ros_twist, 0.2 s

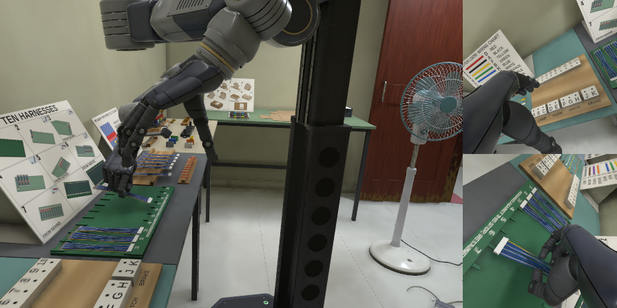R 427 -11 39, 8 -1 -100, 18 98 0, 8, tips 18 30 107, 18 62 108, 6 44 66, -10 42 59, -22 41 54. L 302 381 274, 0 0 -100, -100 0 0, 96, tips 15 12 123, 21 -106 124, 4 -106 125, -13 -107 122, -28 -104 102. Base. Camera 307 833 411, -19 -94 -28, -98 19 4

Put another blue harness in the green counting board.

right_twist: {linear: {x: 0.043, y: 0.223, z: -0.004}, angular: {x: 0.00, y: -0.02, z: -0.02}}
right_gripper: {position: 0.005}
right_thumb: {thumb_x: 0.000, thumb_y: 0.000, thumb_z: 0.000}
right_index: {index_x: 0.000, index_y: 0.000, index_z: 0.000}
right_middle: {middle_x: 0.000, middle_y: 0.000, middle_z: 0.000}
right_ring: {ring_x: 0.000, ring_y: 0.000, ring_z: 0.000}
right_little: {little_x: 0.000, little_y: 0.000, little_z: 0.000}
left_twist: {linear: {x: 0.000, y: 0.000, z: 0.000}, angular: {x: 0.00, y: 0.00, z: 0.00}}
left_gripper: {position: 0.096}
left_thumb: {thumb_x: 0.000, thumb_y: 0.000, thumb_z: 0.000}
left_index: {index_x: 0.000, index_y: 0.000, index_z: 0.000}
left_middle: {middle_x: 0.000, middle_y: 0.000, middle_z: 0.000}
left_ring: {ring_x: 0.000, ring_y: 0.000, ring_z: 0.000}
left_little: {little_x: 0.000, little_y: 0.000, little_z: 0.000}
cmd_vel: {linear: {x: 0.000, y: 0.000}, angular: {z: 0.00}}
